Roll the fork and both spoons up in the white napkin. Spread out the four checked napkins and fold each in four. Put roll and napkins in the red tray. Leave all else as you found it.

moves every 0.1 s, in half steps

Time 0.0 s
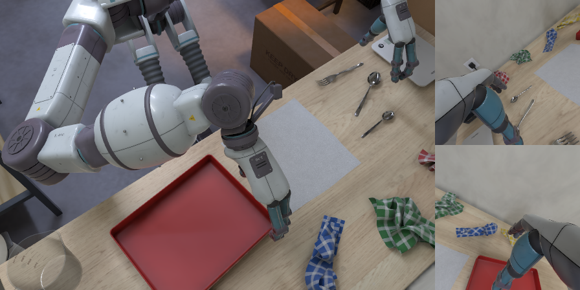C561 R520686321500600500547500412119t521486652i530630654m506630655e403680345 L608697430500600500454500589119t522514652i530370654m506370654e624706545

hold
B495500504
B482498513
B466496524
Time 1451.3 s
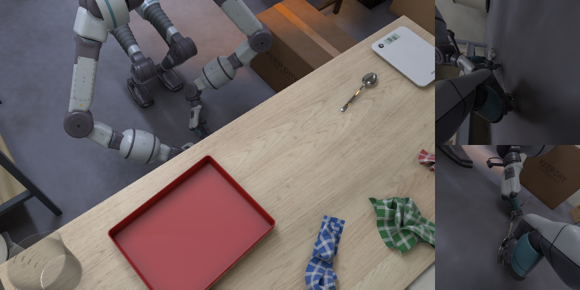C561 R458946481498600497563504577000t530555600i528548648m508554593e352831464 L482943520566568468547496588000t513443648i528446652m504433656e547835591

Lt503503501i506496502m501505498
Lt501507502i502492503m501504499
hold
hold
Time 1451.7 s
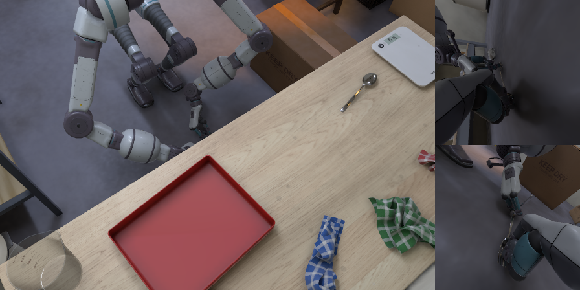C561 R458946481498600497563503577000t530555600i528549648m508554593e352831464 L482943520566568468547497588000t516446649i533444653m505432656e547835591

Li501497501
L503502506
hold
L505500507m500505498
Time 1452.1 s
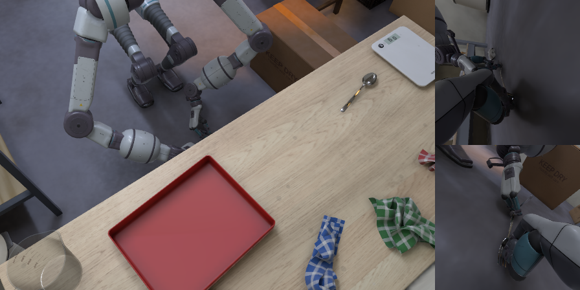C561 R458946481498600497563503577000t530555600i528549648m508554593e352831464 L482943520566568468547497588000t516447650i533444653m505432657e547835592

L505500507
hold
Ri498507503
hold
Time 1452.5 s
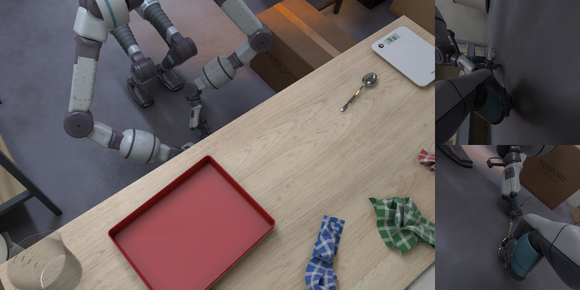C561 R458946481498600498563503577000t530555600i528549649m508554593e352831464 L482943520566568468547496588000t516448650i533444653m505432656e547835592

hold
Li501497501m501506497
Ri498506503 Lm501506498
L503502506m501506498
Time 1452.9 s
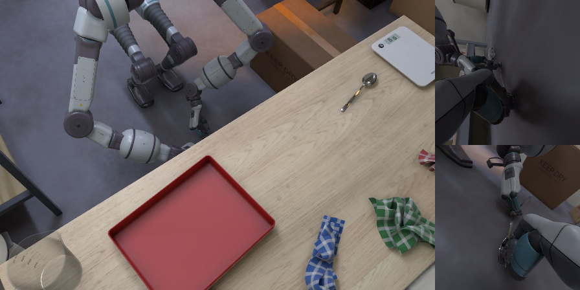C561 R458946481498600498563503577000t530555600i528549648m508554593e352831464 L482943520566568468547496588000t516448650i533444653m505432656e547835592

L505502509
Ri498505503 Lt502501501
Li500497501
hold
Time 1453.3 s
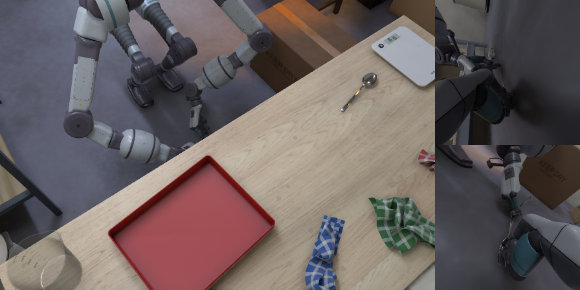C561 R458946481498600498563503577000t530554600i528549649m508554593e352830464 L482943520566568468547496588000t516448650i533444653m505431656e547835592

Ri499505502
Ri498506502
hold
Ri498507503
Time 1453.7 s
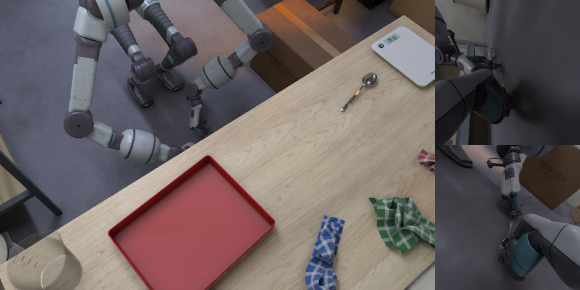C561 R458946481498600498563503577000t530554600i528550649m508554593e352831464 L483943521566568468547496588000t516448650i532444653m505431656e547835592

hold
Ri498506503
hold
hold
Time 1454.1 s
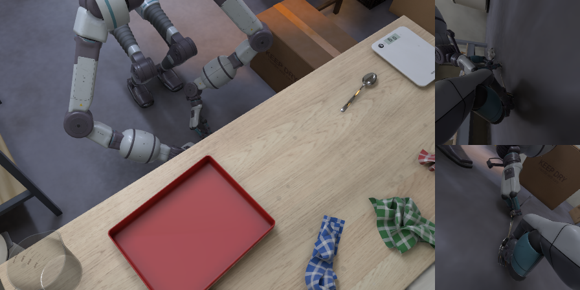C561 R458946481498600498563503577000t530555600i528550649m508554593e352831464 L483943521566568468547496588000t516448650i532444653m505432656e547835592

L505502507
Li501498501
L505500509t501501500
L505500509i501498501
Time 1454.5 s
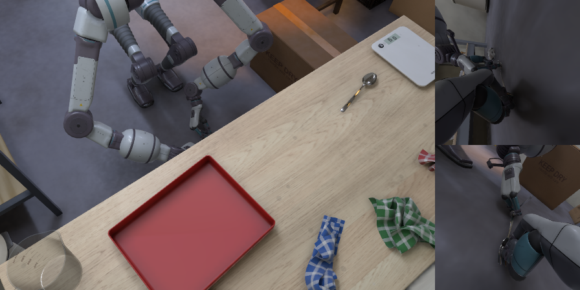C561 R458946481498600498563503577000t530555600i528550649m508554593e352831464 L483943521566568468547496588000t516448650i533442653m505431656e547835592

L505502509
Lt503488496i500507497m501512495
Lt504476490i497516493m501516493
Lt505472487i498516492m501517492
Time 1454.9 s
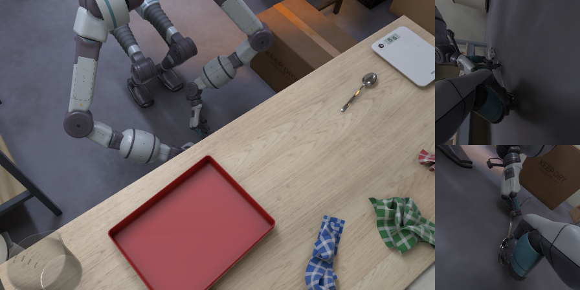C561 R458946481498600498563503577000t530555600i528550649m508554593e352831464 L483943521566568468547496588000t515443648i531446652m505432656e547835592

Lt504483492i500511494m501514494
Lt506490496i507505498m502511496
Lt504497499i507500500m502508497
Lt503504501i507496502m501506498
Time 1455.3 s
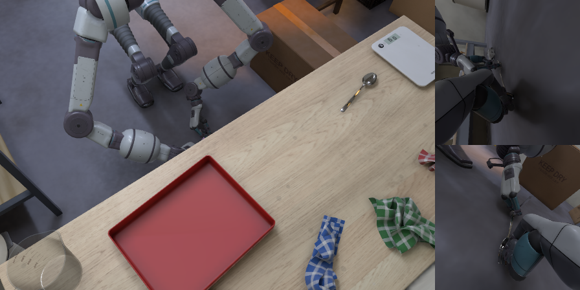C561 R458946481498600498563503577000t530555600i528551650m508554593e352831464 L483943521566568468547496588000t515442648i533448651m505431656e547835592

Lt501507502i502493503m500505498
Lm500506498
Lt500504501
L505500509t502489496i498507497m501511496
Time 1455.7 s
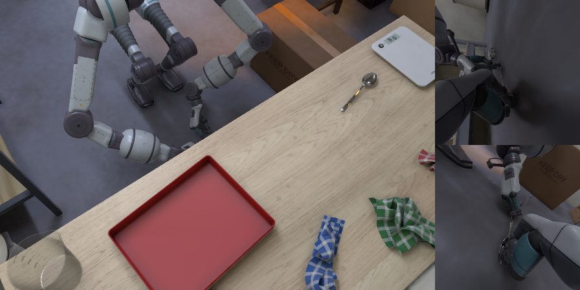C561 R458946481498600498563503577000t530555600i527551650m508554593e352831464 L483943521566568468547496588000t516448649i535441654m505431656e547835593

Lt504476491i495516493m502515494
L507502509t505473488i497517492m502517492
Lt505482492i501514493m502515493
Lt506489495i506509496m501513494
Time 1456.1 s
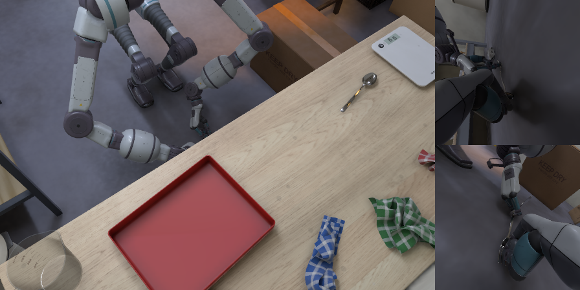C561 R458946481498600498563503577000t530555600i527551650m508554593e352831464 L483943521566568468547496588000t513441647i526445652m505431656e547835593

Lt505496498i507504499m501510496
Lt503503501i506499501m500508498
Lt501509503i501492503m500506499
Lm500506498
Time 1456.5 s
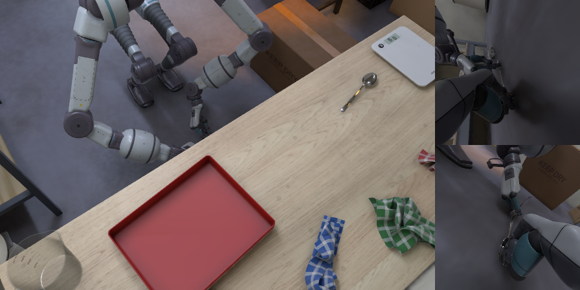C561 R458946481498600498563503577000t530555600i527551650m508554593e352831464 L483943521566568468547496588000t516443648i534444653m505430657e548835593

Li500496501
Lm501507497
hold
Ri499504501 Lm501507498
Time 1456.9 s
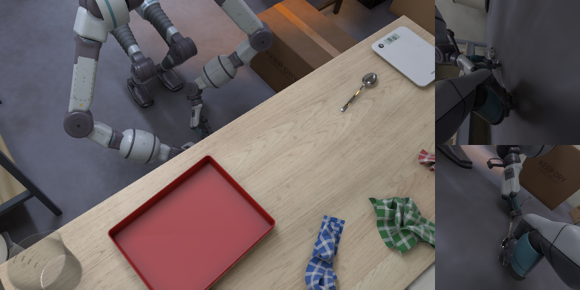C561 R458946481498600498563503577000t530555600i527552650m508554593e352831464 L483943521566568468547496588000t515448649i532445652m505430656e548835593

Lm501507498
Ri499503501
Ri499504502
Ri499503502 Lm500508497
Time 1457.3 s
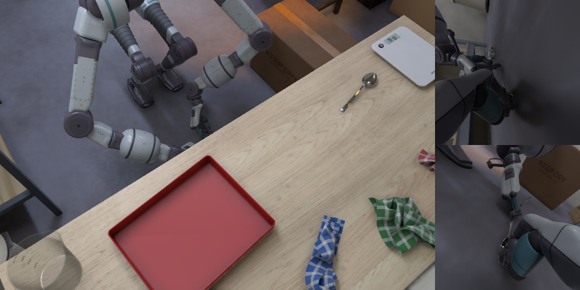C561 R458946481498600498563503577000t530555600i527552650m508554593e352831464 L483943521566568468547496588000t515448649i532445652m506430657e548835593

Ri499502501
Ri500500501
Ri499500500 Lt502501501
Ri500499500
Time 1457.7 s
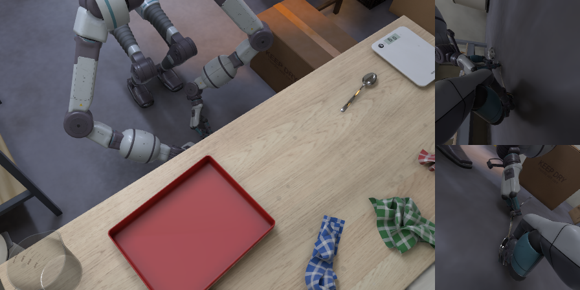C561 R458946481498600498563503577000t530555600i527551650m508554593e352831464 L483943521566568468547496588000t515448649i532445652m505431656e548835593

Ri500500499
hold
hold
hold
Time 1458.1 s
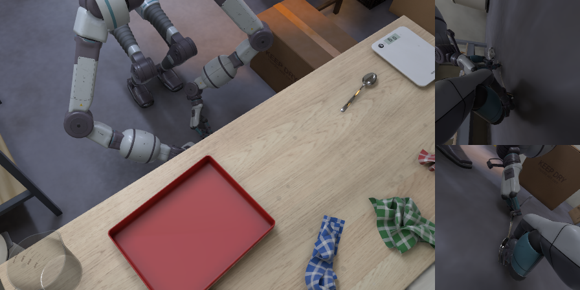C561 R458946482498600498563503577000t530555600i527552649m508554593e352831464 L483943522566568468547496588000t515448650i532445652m505431656e548835593

Ri500501501
Ri500500501
Ri500499500
Ri500497499
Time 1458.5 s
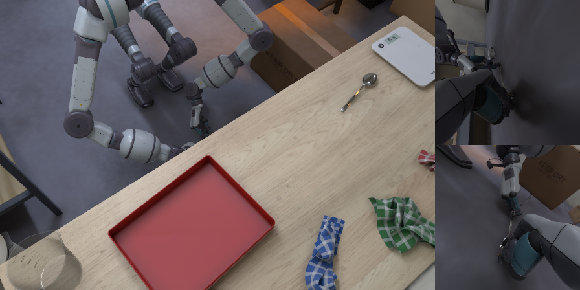C561 R458946481498600498564503577000t530555600i527551650m508554593e352831464 L483943522566568468547496588000t515448650i532445652m505431656e548835593

hold
hold
hold
hold
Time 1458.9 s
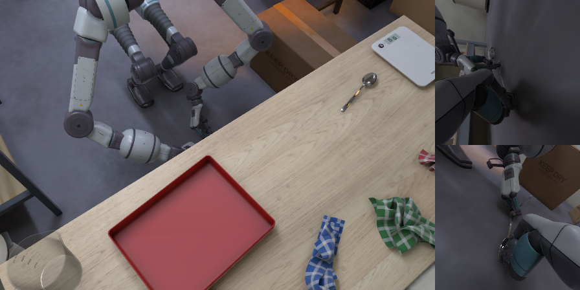C561 R458946482498600498563503577000t530555600i527551650m508554593e352831464 L483943522566568468547496588000t515448650i532445652m505431656e548835593

hold
hold
hold
hold
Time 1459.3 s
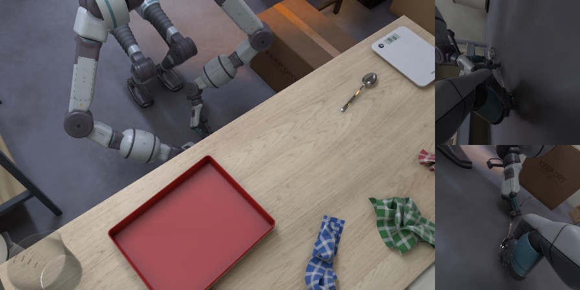C561 R458946482498600498564503577000t530555600i527551650m508554593e352831464 L483943522566568468547496588000t515448650i532445652m505431656e548835593

hold
hold
Ri500498499
hold
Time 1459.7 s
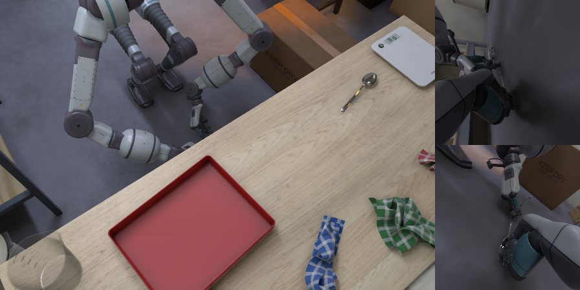C561 R458946482498600498563503577000t530555600i527551650m508554593e352831464 L483943522566568468547496588000t515448650i532445652m505431656e548835593

hold
hold
hold
hold
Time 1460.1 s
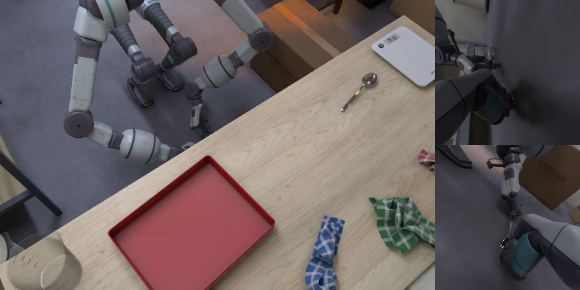C561 R458946482498600498563503577000t530555600i527551650m508554593e352831464 L483943522566568468547496588000t515448650i532445652m505431656e548835593

hold
hold
hold
hold
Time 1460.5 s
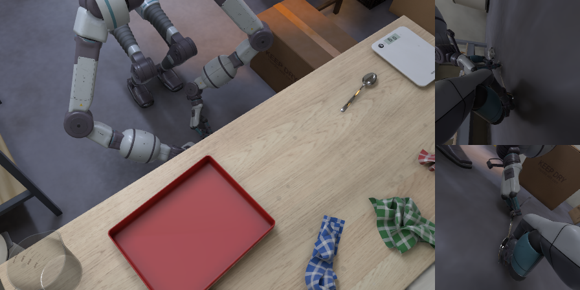C561 R458946482498600498564503577000t530555600i527551650m508554593e352831464 L483943522566568468547496588000t515448650i532445652m505431656e548835593

Ri500499499
hold
hold
Ri500498499
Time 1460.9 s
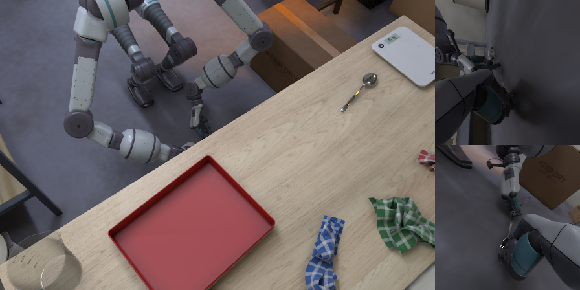C561 R458946482498600498564503577000t530555600i527551649m508554593e352831464 L483943522566568468547496588000t515448650i532445652m505431656e548835593

Ri500497499
hold
Ri501496499
hold
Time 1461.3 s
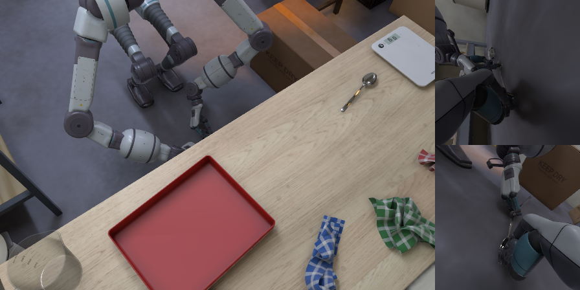C561 R458946482498600498564503577000t530555600i528550649m508554593e352831464 L483943522566568468547496588000t515448650i532445652m505431656e548835593

hold
Ri500496498
Ri500495497
Ri501494497 Lt501501500
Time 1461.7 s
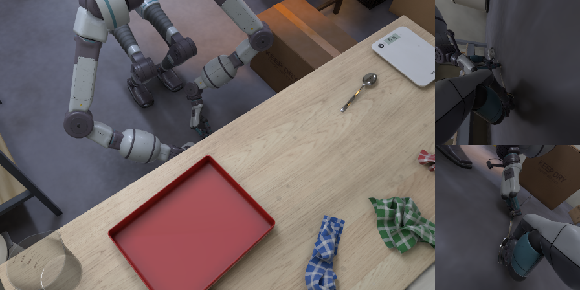C561 R458946482498600498564503577000t530554600i527550650m508554593e352831464 L483943522566568468547496588000t515448650i532445652m505431656e548835593

Ri501495498
Ri499498499
Ri498496498
Ri499499499
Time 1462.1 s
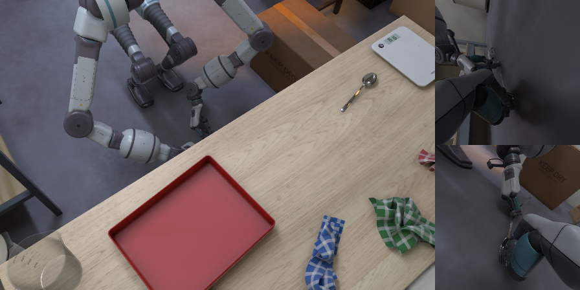C561 R458946482498600498564503577000t530554600i528550650m508554593e352831464 L483943522566568468547496588000t515448649i532445652m505431656e548835593

Ri499500500
hold
hold
Ri499501500
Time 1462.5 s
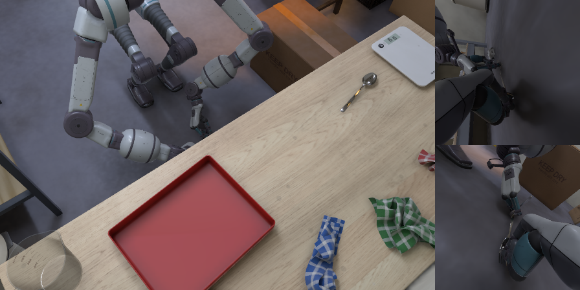C561 R458946482498600498563503577000t530554600i528550650m508554593e352831464 L483943522566568468547496588000t515448649i532445652m505431656e548835593

hold
Ri499501500
hold
hold
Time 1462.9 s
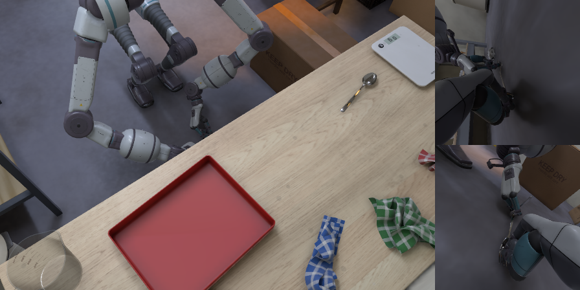C561 R458946482498600498563503577000t530555600i528550649m508554593e352831464 L483943522566568468547496588000t515448649i532445652m505431656e548835593

hold
hold
Ri499500500
hold
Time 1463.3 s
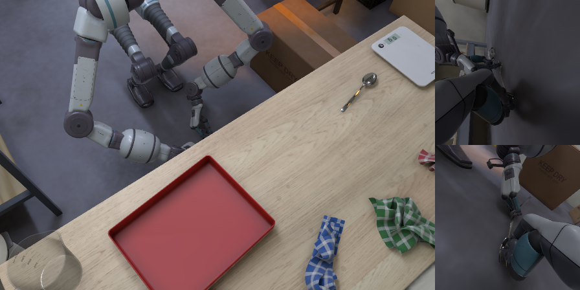C561 R458946482498600498563503577000t530555600i528550649m508554593e352831464 L483943522566568468547496588000t515448649i532445652m505431656e548835593

Ri499499500
hold
Ri500499500
hold
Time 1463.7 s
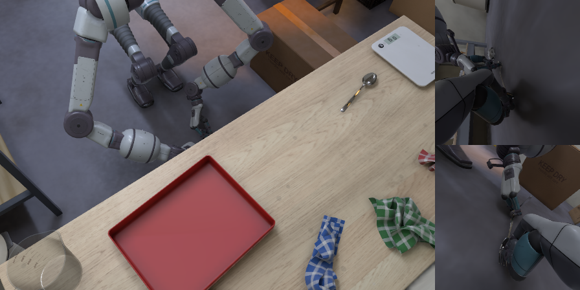C561 R458946482498600498564503577000t530554600i528550649m508554593e352831464 L483943522566568468547496588000t515448649i532445652m505431656e548835593

hold
hold
Ri499500500
hold
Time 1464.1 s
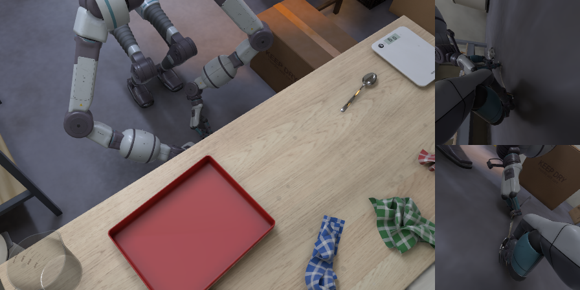C561 R458946482498600498563503577000t530554600i528550650m508554593e352831464 L483943522566568468547496588000t515448649i532445652m505431656e548835593

hold
hold
Ri499501500
Lt502501501
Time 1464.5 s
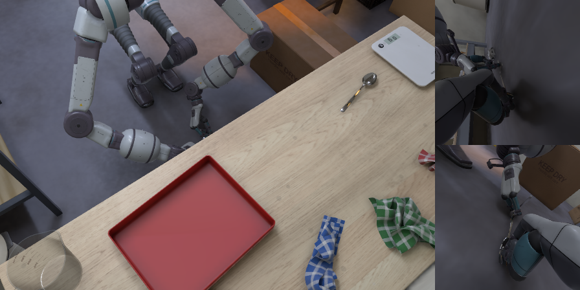C561 R458946482498600498563503577000t530554600i527551650m508554593e352831464 L483943522566568468547496588000t515448649i532445652m505431656e548835593

hold
hold
hold
Ri499500500
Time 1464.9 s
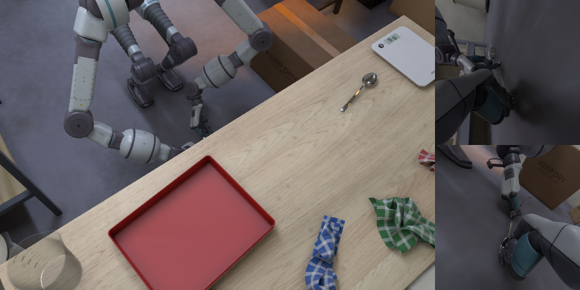C561 R458946482498600498563503577000t530555600i528551649m508554593e352831464 L483943522566568468547496588000t516448650i532445652m505431656e548835593

hold
Ri499499500
hold
Ri500499500
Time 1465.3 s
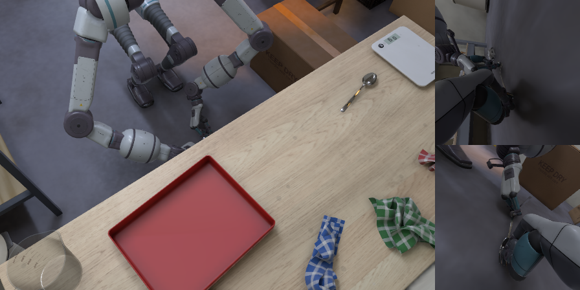C561 R458946482498600498564503577000t530555600i528550650m508554593e352831464 L483943522566568468547496588000t516448650i532445652m505431656e548835593

hold
hold
Lt501501500
Ri499500500
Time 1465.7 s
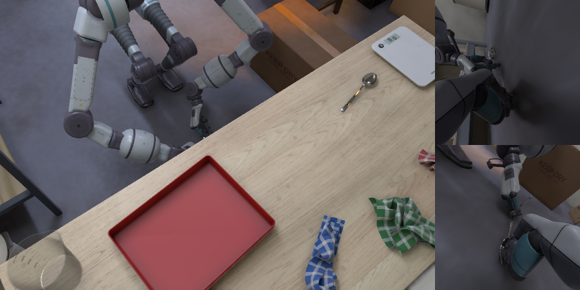C561 R458946481498600498563503577000t530554600i527551650m508554593e352831464 L483943522566568468547496588000t516448650i532445652m505431656e548835593

hold
hold
Ri499501500
hold
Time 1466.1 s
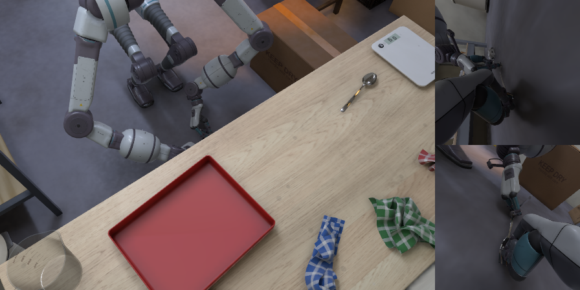C561 R458946481498600498563503577000t530554600i527551650m508554593e352831464 L483943522566568468547496588000t515448649i532445652m505431656e548835593

hold
hold
hold
hold
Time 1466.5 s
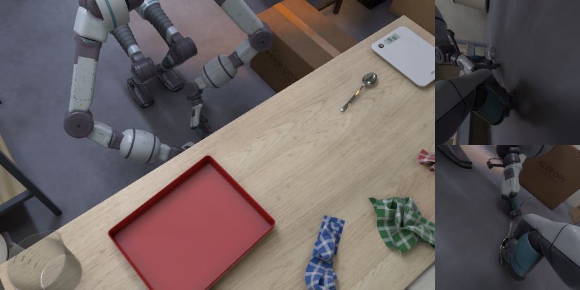C561 R458946481498600498563503577000t530555600i527551650m508554593e352831464 L483943522566568468547496588000t515448649i532445652m505431656e548835593

Ri499500500
hold
Ri499499500
hold
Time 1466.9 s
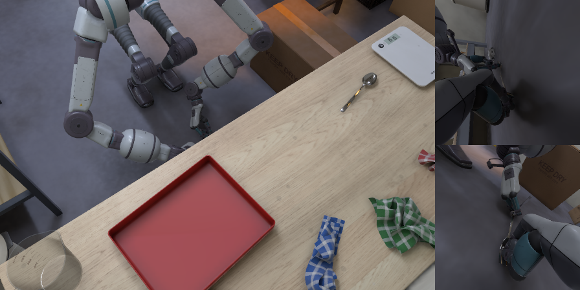C561 R458946481498600498563503577000t530555600i527551650m508554593e352831464 L483943522566568468547496588000t515448649i532445652m505431656e548835593

Ri500499500
hold
hold
Ri499500500
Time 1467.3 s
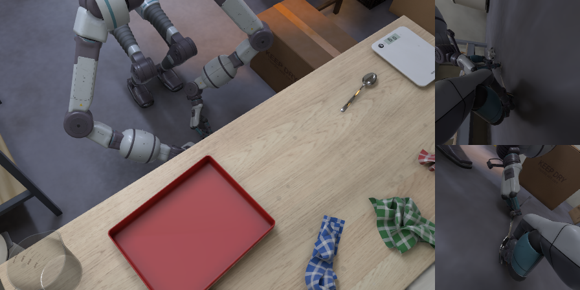C561 R458946481498600498563503577000t530554600i527551650m508554593e352831464 L483943522566568468547496588000t515448649i532445652m505431656e548835593

hold
hold
Ri499501500
hold
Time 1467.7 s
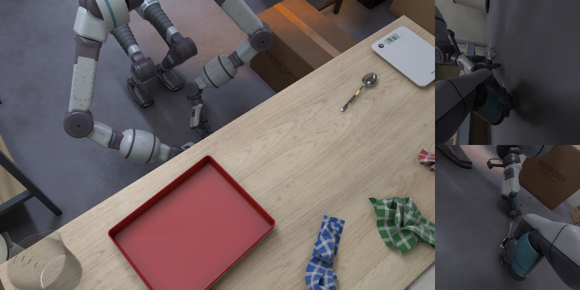C561 R458946481498600498563503577000t530554600i527551650m508554593e352831464 L483943522566568468547496588000t515448649i532445652m505431656e548835593

Ri499501500
hold
hold
hold
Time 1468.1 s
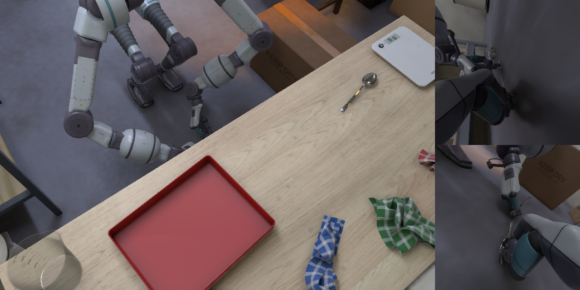C561 R458946481498600498563503577000t530555600i527551650m508554593e352831464 L483943522566568468547496588000t515448649i532445652m505431656e548835593

Ri499500500
hold
hold
Ri500499500
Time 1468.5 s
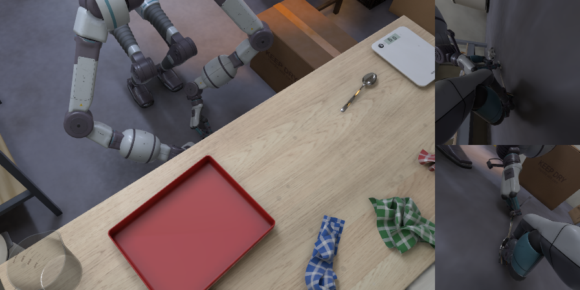C561 R458946481498600498563503577000t530555600i527551650m508554593e352831464 L483943522566568468547496588000t515448649i532445652m505431656e548835593

hold
hold
hold
hold
